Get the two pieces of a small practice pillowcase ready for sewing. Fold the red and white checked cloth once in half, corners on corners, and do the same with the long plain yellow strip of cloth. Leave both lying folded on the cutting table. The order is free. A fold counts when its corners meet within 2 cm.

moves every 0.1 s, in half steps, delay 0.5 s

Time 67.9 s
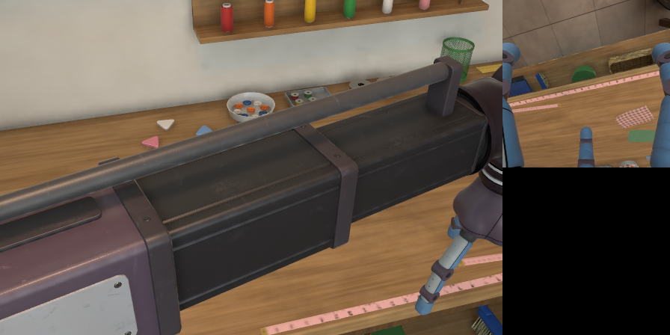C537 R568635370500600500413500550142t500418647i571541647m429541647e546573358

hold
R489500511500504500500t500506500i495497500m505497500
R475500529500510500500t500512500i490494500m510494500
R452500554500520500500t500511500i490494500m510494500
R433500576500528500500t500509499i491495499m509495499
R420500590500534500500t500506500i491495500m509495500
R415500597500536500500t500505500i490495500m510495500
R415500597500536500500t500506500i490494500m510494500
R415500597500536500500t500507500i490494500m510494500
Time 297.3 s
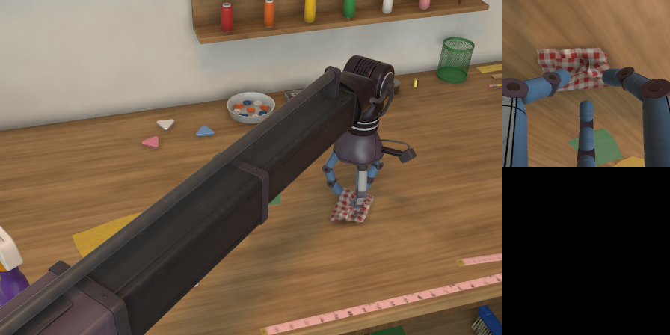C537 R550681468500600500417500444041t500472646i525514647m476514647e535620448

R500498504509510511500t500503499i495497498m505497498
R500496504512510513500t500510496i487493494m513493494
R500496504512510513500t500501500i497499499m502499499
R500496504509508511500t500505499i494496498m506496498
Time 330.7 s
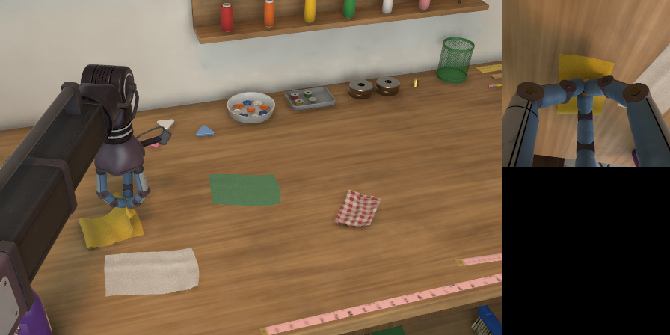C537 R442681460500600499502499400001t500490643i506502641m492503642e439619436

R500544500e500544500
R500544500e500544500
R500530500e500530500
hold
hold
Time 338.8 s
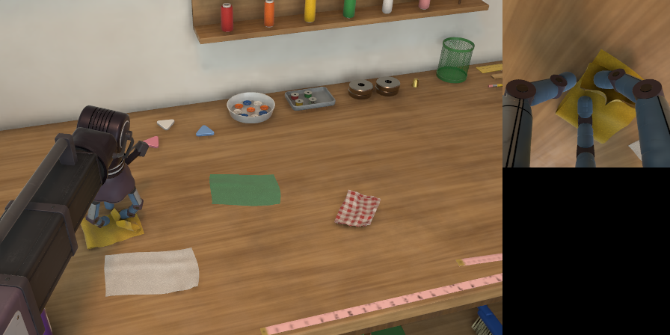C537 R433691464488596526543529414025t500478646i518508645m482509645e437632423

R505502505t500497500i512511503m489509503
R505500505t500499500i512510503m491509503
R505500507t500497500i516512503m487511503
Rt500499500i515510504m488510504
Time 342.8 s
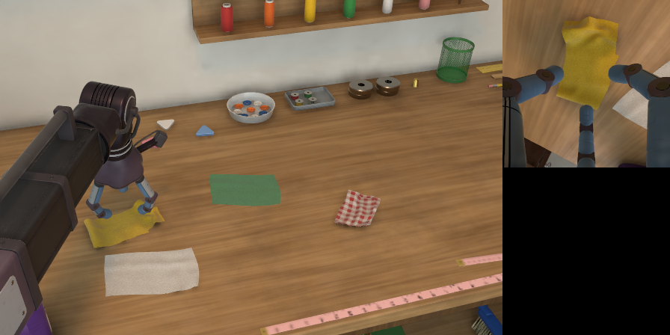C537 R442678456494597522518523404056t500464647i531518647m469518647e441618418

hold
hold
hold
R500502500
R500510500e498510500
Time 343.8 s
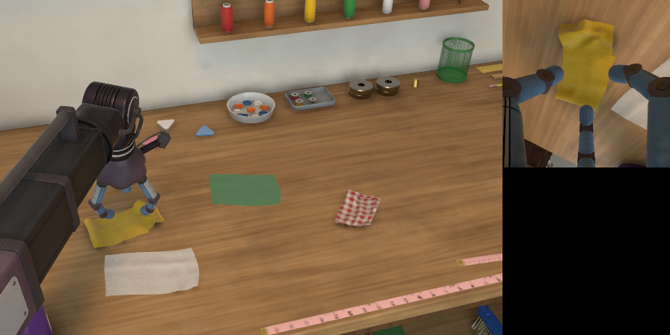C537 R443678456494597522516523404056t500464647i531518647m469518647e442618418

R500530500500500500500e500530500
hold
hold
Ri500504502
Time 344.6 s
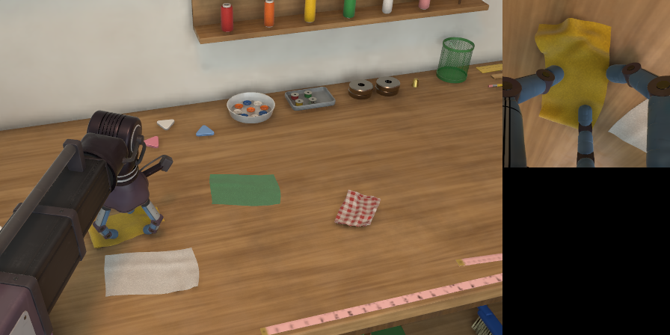C537 R443691456494597522516522404054t500464647i531515645m469516646e442631418

R500490500521502508500m500504502
R498488496523502507500i501506503
R493492495i501506502m499502501
R494498497500500502500m500499500
R496506500490500501500m500498499
R498508502484500500500i500502500
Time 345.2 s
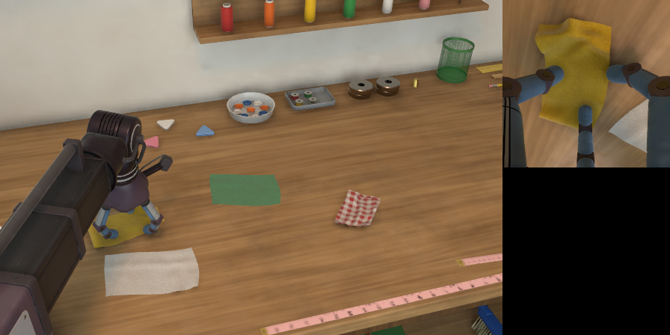C537 R443691456494597523517523404055t500464647i531516645m469517646e442631418

R498508504486500500500
R496506504490500499500
Ri500504501
hold
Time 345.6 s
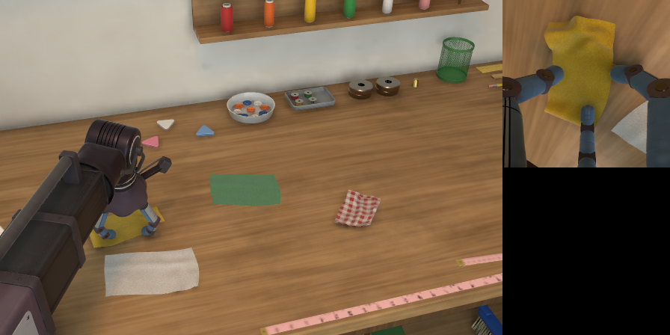C537 R442689455492595532515533407058t500464647i532520648m469520648e442631412

hold
R496502502500496504500t500498500i502506502m498502500
R494500503502494504500t500497500i504507502m496503500
R492500503502492504500t500497500i505508502m495503500
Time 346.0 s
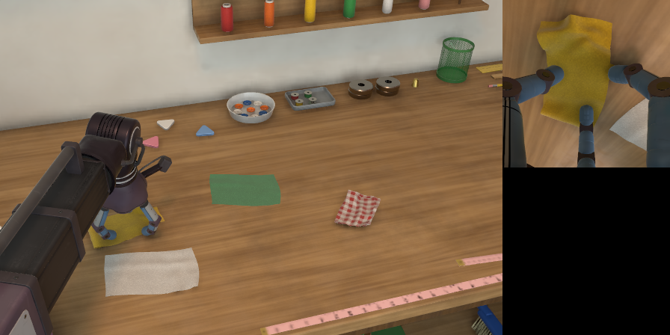C537 R442690455494597523516524404056t500464647i531517646m469518647e441631417

R490500501502494504500t500498500i505509503m495503501
R490500501502494504500t500497500i507509503m494504501
R492500501502494504500t500497500i507510503m494504501
R492500501502494504500t500496500i508511503m493505501
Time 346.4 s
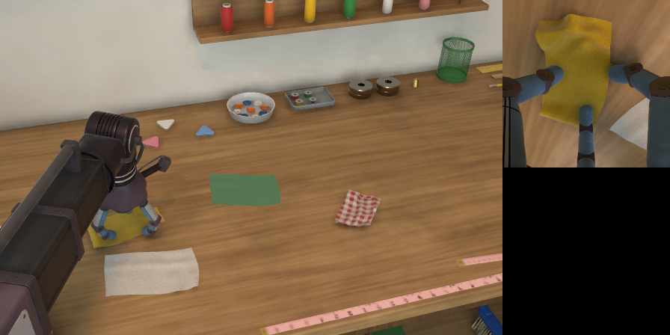C537 R442691455494597522516523404056t500463647i532517645m469518646e441631417

R492500503503494506500m493505501
Ri507511503
Ri507511503
R496502502m495504501
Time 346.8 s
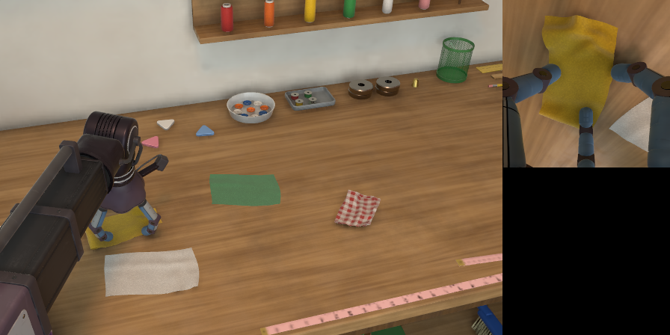C537 R441690455493597523520524405063t500460647i535519646m466520646e441631417

hold
Ri507511503
hold
R498492502i507512503e505492495
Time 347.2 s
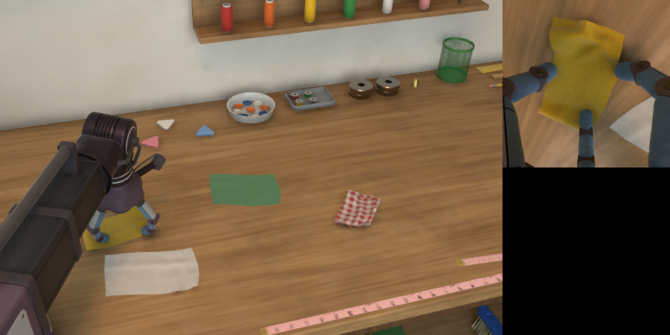C537 R440690455493597524524525406071t500456647i537521646m462522646e440631416

R498478502e505476495
R498464502e505464495
R500460500502500504500i503505500m502499499e506462497
R500472500i496494498m504497499e504474498
Ri494491498
Ri496492499
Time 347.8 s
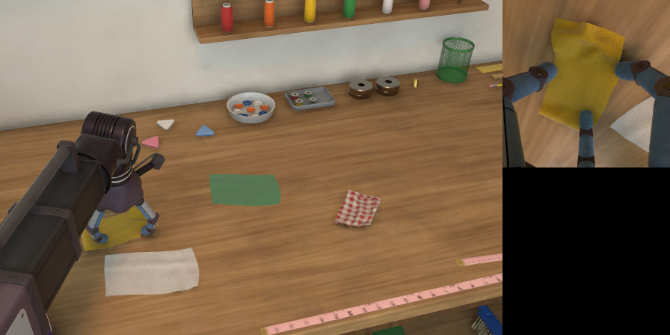C537 R440690455492597523524524406074t500456647i539522647m459524647e440631417

hold
Rm501499500
hold
Rt500501500i498499499
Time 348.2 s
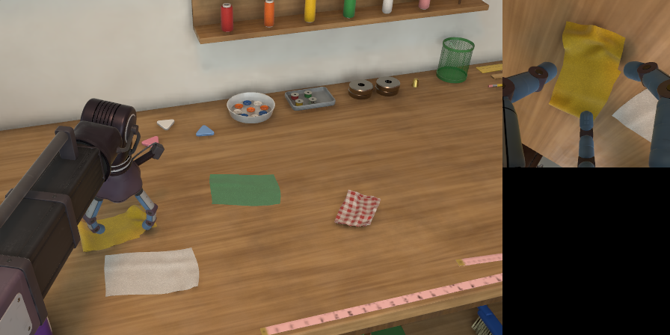C537 R440684455491597524524526406077t500456647i541528648m460523646e441625416

R498500498498502500500t500505500i495497499m504498500
R497500494496508500500
R497500492496510500500t500505500i496498500m504498500
R497502490496512498500t500504500i496498500m504498500
Rt500505499i495497499m506497499
R498502496498506500500t500501500i500500501m501500500
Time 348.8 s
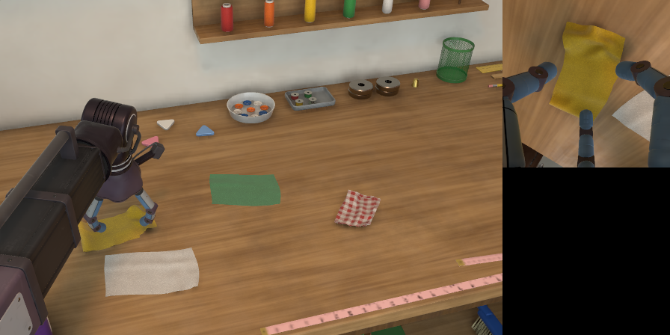C537 R440684455491597524524526406072t500456647i538522647m462522646e441624416

Ri500500501m501500500
Rm500500501
hold
hold
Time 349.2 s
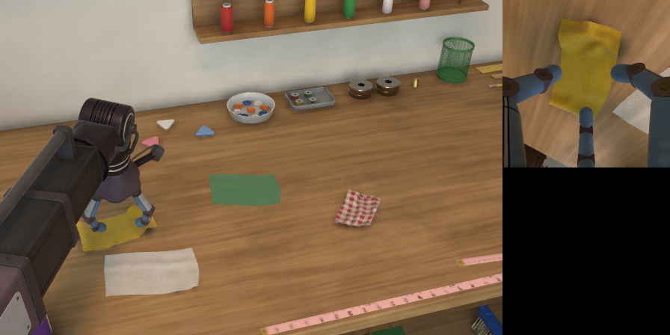C537 R439684454492597523518524405060t500462647i533519646m466520647e440624416

R498500498
R493500495
R493500493
hold
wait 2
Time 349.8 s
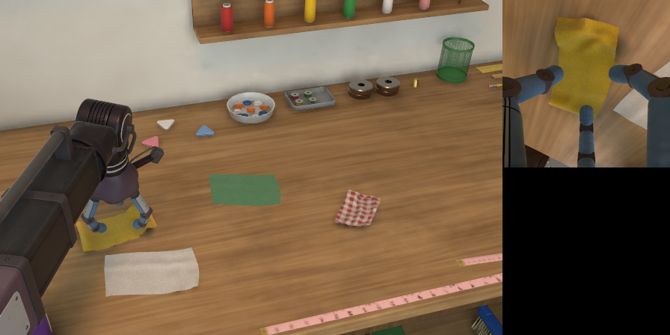C537 R439684454492597522516523404057t500464647i531518647m469518647e439624416

R500502500
R500512500e502512502
R500528500e502528502
R500538500e502538502
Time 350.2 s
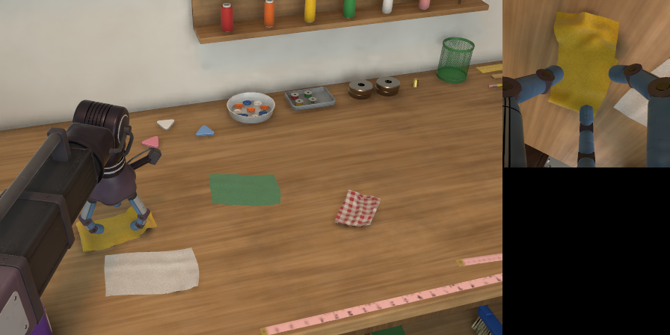C537 R438684453492597522516523404056t500464647i531518647m469518647e438624415

R500536500e502536502
hold
hold
Rm500501500
Ri501503502
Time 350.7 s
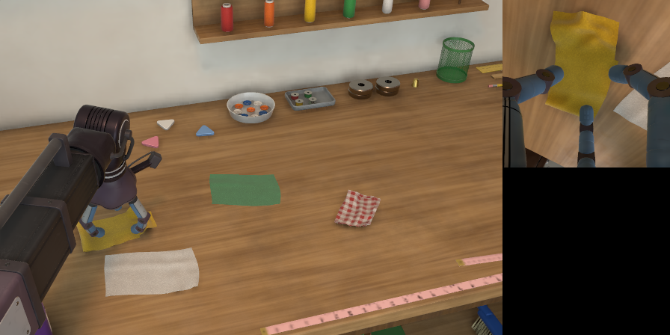C537 R438687453492597522516523404056t500464647i531518647m469518647e438626415

Ri501504502
hold
R498502504500498502500t500498500i503506502m498503500
R496500502i504507502
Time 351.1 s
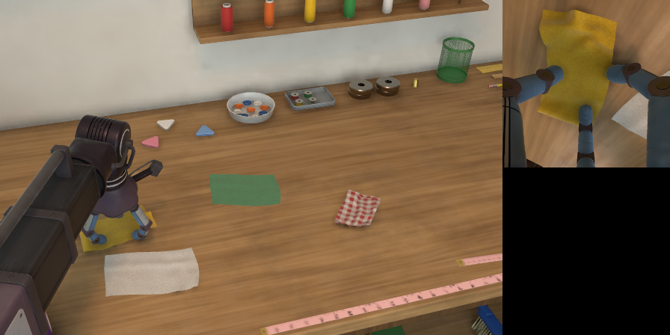C537 R438691452493597522516523404055t500464647i531515645m469517647e438631415

R494500503502496504500t500498500i505508503m497504500
R492500501502494504500t500498500i507508503m496504501
R492500501502492504500t500497500i507509503m495504501
R492500501502492502500t500497500i509510503m495504501
R492500501502494504500i509510503m494504500
R494500501502496504500i508510503
